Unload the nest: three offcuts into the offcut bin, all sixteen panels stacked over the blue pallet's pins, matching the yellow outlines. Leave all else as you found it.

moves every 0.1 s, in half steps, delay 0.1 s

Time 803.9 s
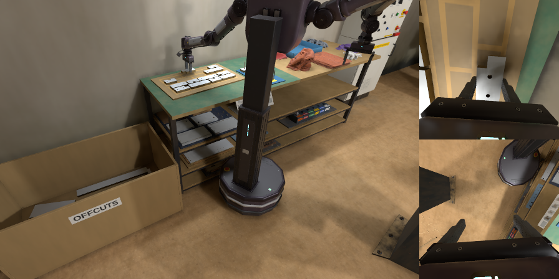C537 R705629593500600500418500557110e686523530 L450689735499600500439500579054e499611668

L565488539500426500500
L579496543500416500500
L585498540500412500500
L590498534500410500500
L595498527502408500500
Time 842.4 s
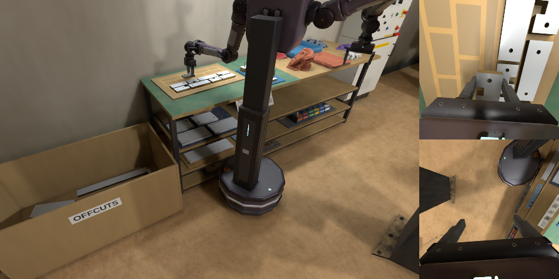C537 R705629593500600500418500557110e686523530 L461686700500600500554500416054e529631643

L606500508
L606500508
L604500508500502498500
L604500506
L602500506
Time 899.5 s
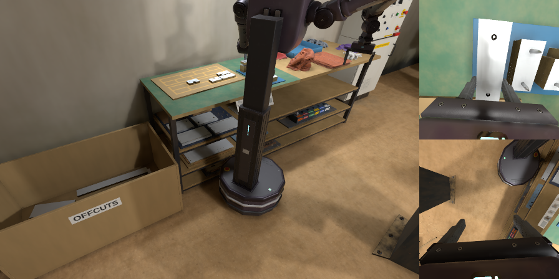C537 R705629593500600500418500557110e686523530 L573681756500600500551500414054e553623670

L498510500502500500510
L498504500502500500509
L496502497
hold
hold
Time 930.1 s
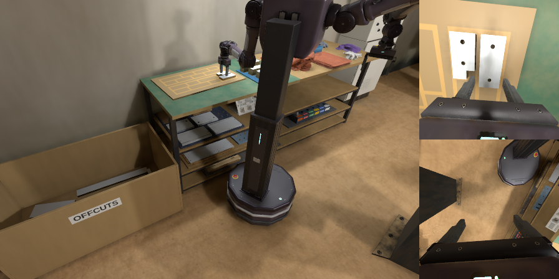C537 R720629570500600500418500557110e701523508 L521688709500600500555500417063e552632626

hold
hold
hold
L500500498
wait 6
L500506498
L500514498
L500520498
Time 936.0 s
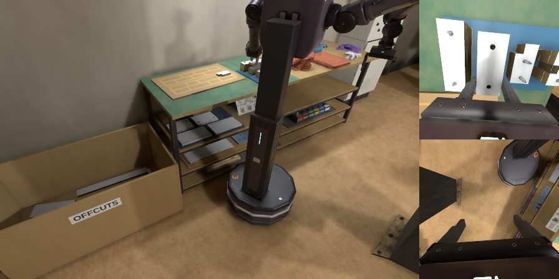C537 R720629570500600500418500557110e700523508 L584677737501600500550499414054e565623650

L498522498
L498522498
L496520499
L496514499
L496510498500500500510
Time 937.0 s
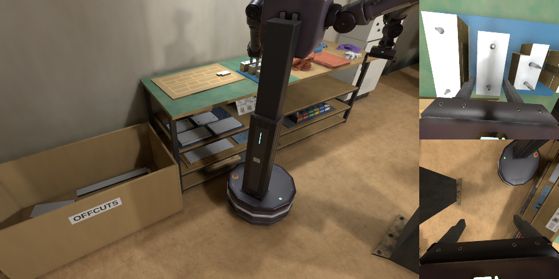C537 R720629570500600500418500557110e700523508 L584683737500600500551500414063e567623650

L498500500
hold
hold
hold
hold
L496482499
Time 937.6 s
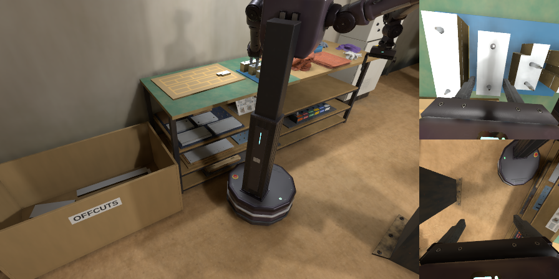C537 R720629570500600500418500557110e700523508 L584683737500600500551500414063e568623650

L492466501500506500500
L475458509500522500500
L456462517500540500500
L432476526500562500500
L416492530500580500500
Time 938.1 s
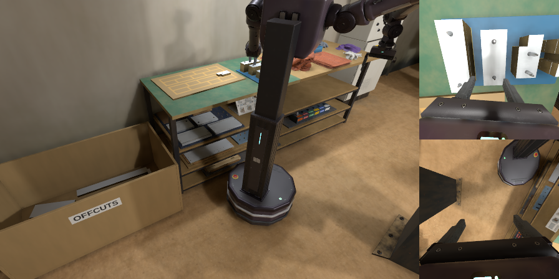C537 R720629570500600500418500557110e700523508 L577675740500600500530500405063e562622652

L412498529500586498500
L414500525500588498500
L419500518500590500500
L424500511500590500500
L429502503500590500500
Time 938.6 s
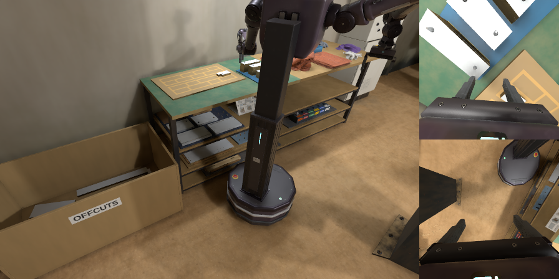C537 R720629570500600500418500557110e700523508 L554675747500600499450499414063e555620657

L432506497502590500500
L437514492500588500500
L441516487500588500500e463490509
L444520479500590500500
L449520473500590500500
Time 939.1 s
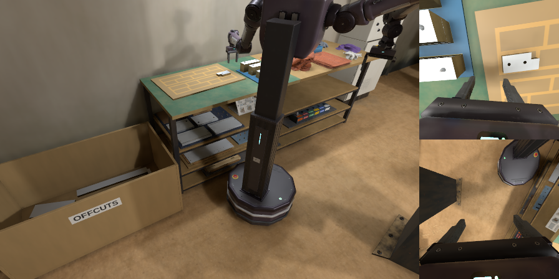C537 R720629570500600500418500557110e701523508 L537678745500600500402500481063e545618657

L456520468500590500500
L459520460500588500500
L463520455500586500500
L468518454500582500500
L477514461500566500500
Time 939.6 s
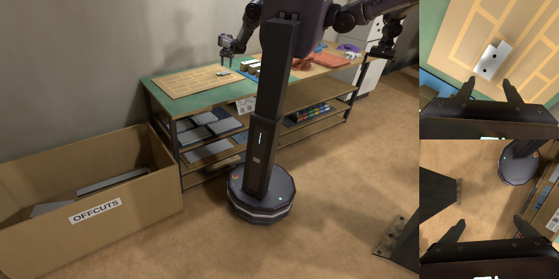C537 R720629570500600500418500557110e701523508 L525684736499600500420499560063e537619653

L484512470500548500500
L491510479500530500500
L496510487500516500500
L499508496
L498506498
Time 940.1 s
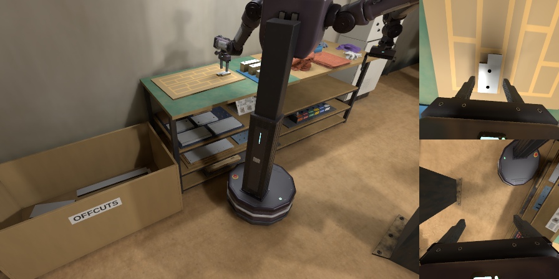C537 R720629570500600500418500557110e701523508 L522688730499600500445499584063e533619650

hold
hold
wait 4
L501498496
hold
L500498498
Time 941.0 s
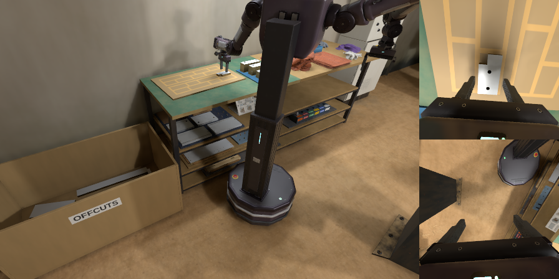C537 R720629570500600500418500557110e701523508 L522688730499600500445499584063e533620650

hold
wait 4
L498504498
L498512498
L498520498
L500522498
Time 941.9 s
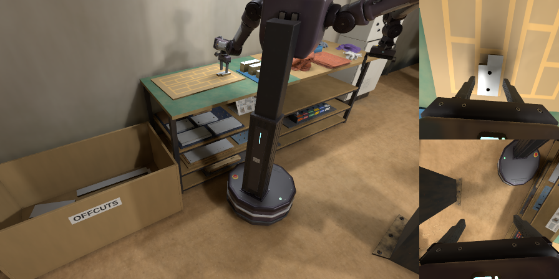C537 R720629570500600500418500557110e701523508 L522691730500600500445500584063e532619650

L500522498
L500518498500500500460
L498512498500500500460
L498508498500500500460
L500504498500500500460
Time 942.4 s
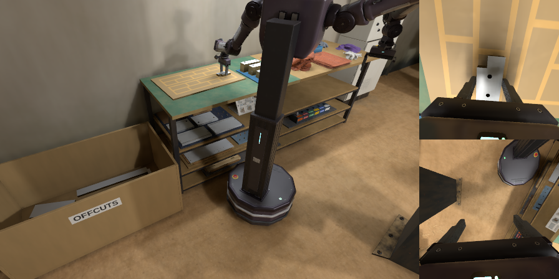C537 R720629570500600500418500557110e701523508 L522696730499600500445500584054e531619650

L501502496500500500490
L501502496500500498490
L500502498500500498490
L500502498500500500500
hold
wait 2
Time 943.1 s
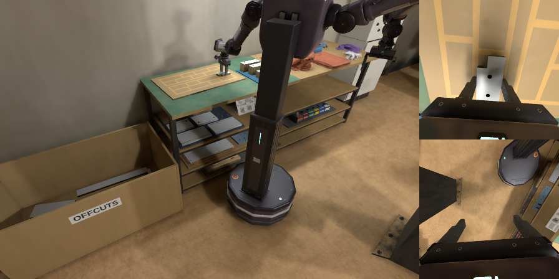C537 R720629570500600500418500557110e701523508 L522696730500600500445500584054e531618650

hold
L501486496
L500468498500498500500
L507448511500488500500
L519436527500476500500
L534438551500456500500
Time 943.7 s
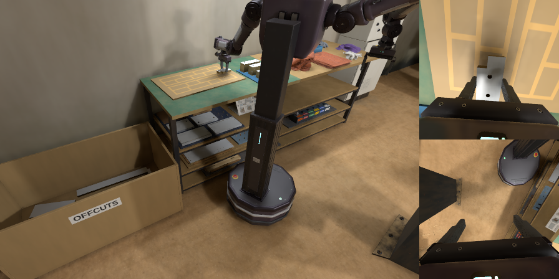C537 R720629570500600500418500557110e701523508 L524686733500600500438500578054e535619652

L548450567500438500500
L561462572500426500500
L568468567500418500500
L574468552500414500500
L580468534502414500500
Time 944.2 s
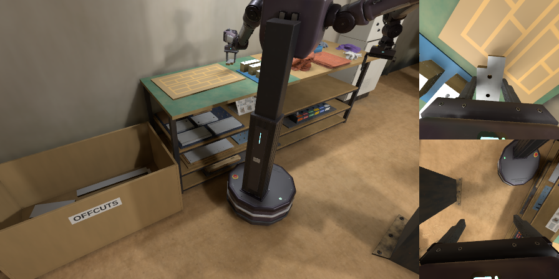C537 R720629571500600500418500557110e701523508 L541676751500600499402500518054e546613664

L587476517502414500500
L589486501502412500500
L584492486500412500500
L580498476500414500500
L577498467500414500500
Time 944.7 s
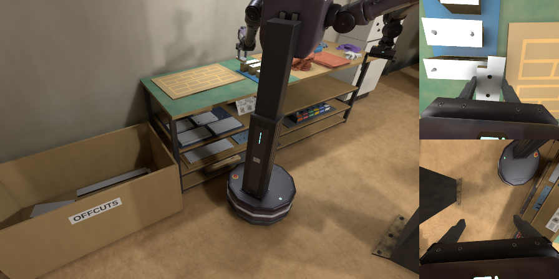C537 R720629570500600500418500557110e700523508 L564672751500600500420500440054e558617660

L573498461500412500500
L573500451500412500500
L574500445500414500500
L574498439500414500500
L573496433500414500500
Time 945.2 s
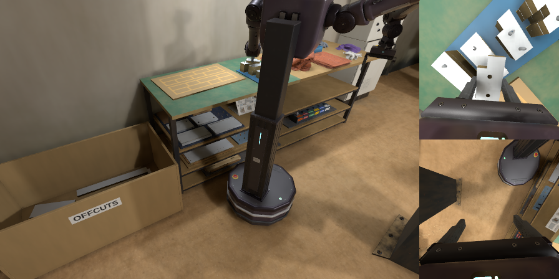C537 R720629570500600500418500557110e700523508 L585672737500600500491500400054e564623650

L567498432500422500500
L560498437500432500500
L546498451500446500500
L533500464498462498500
L517506480498478498500
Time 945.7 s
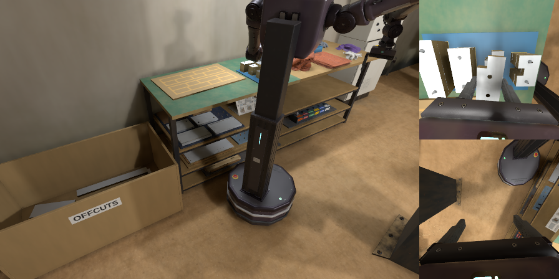C537 R720629570500600500418500557110e700523508 L601672722500600500547500412054e564627643

L505512491500490500500
L499512496
hold
L496502499
hold
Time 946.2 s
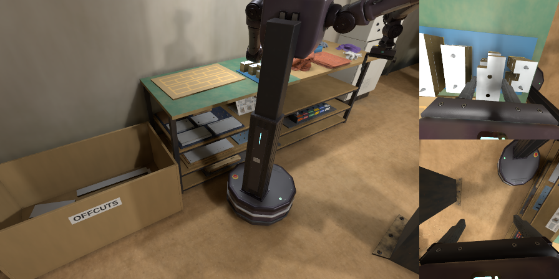C537 R720629570500600500418500557110e700523508 L602674721500600500551500414054e565627642

L498498500
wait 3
L496498501
L494500501
hold
hold
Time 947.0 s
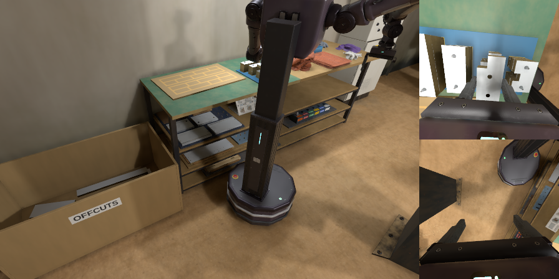C537 R720629570500600500418500557110e700523508 L601674721500600500551500414054e565627642

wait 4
L500498498
L500500498
L500508498
L498516498
L498520500
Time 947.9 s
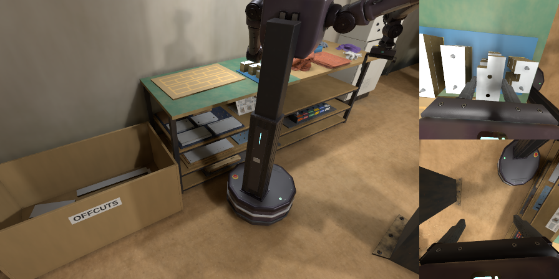C537 R720629570500600500418500557110e700523508 L602676721500600500551500414054e566627642

L498524500
L498522500
L496518498
L496514499
L496512498500500500510
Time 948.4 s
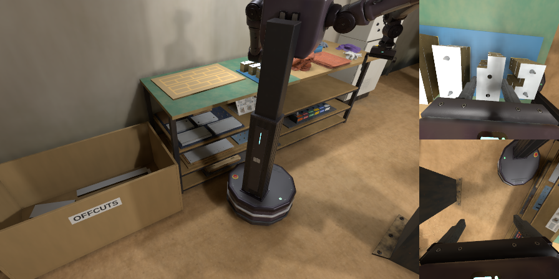C537 R720629570500600500418500557110e700523508 L602682721500600500551500414054e568627640

L498506498500500500509
L496502499
hold
hold
hold
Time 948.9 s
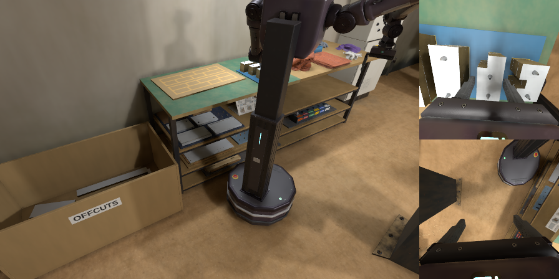C537 R720629570500600500418500557110e700523508 L602683721500600500551500414063e568627640

hold
hold
L498484498
L494466497500500500537
L477452493
L453450486
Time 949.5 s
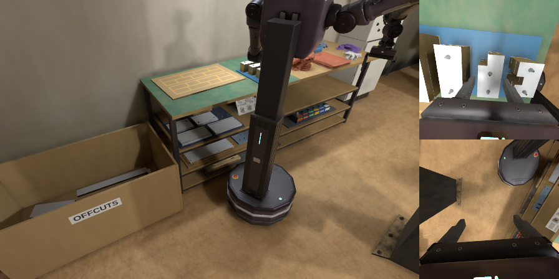C537 R720629570500600500418500557110e700523508 L600677721500600500551500414063e565627641

L427466475e451512474
L407488468e453516458
L397498467
L397500467
L399500467
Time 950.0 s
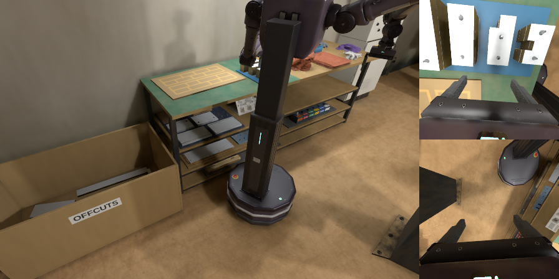C537 R720629570500600500418500557110e700523508 L576672713500600501551500414100e551631630

L399502467
L401500467
L403498468
L417498471
L436498478
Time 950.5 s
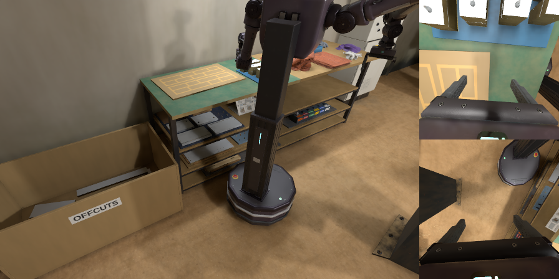C537 R720629570500600500418500557110e701523508 L551672704500600500551500414100e546632618

L457498487
L475500493
L488502497
L496502498
L498502498
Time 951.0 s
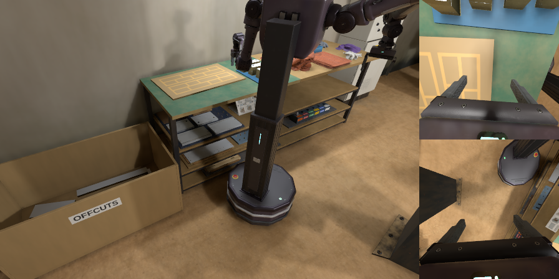C537 R720629570500600500418500557110e701523508 L544672703500600500551500414100e545632616

hold
hold
hold
hold
hold
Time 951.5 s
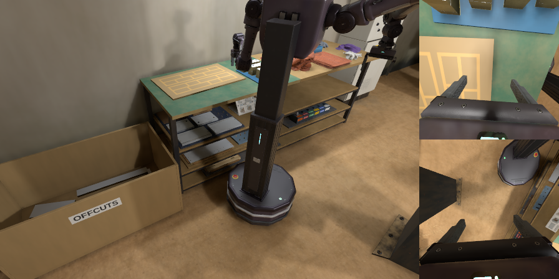C537 R720629570500600500418500557110e701523508 L544672702500600500551500414100e545632616

hold
hold
hold
hold
hold
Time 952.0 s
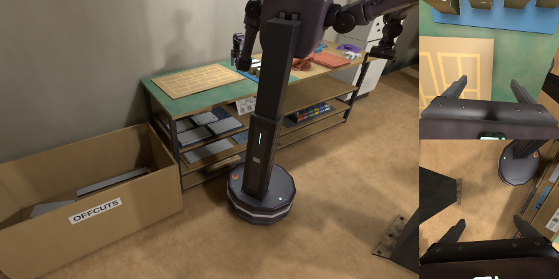C537 R720629570500600500418500557110e701523508 L544672702500600500551500414100e545632616

done
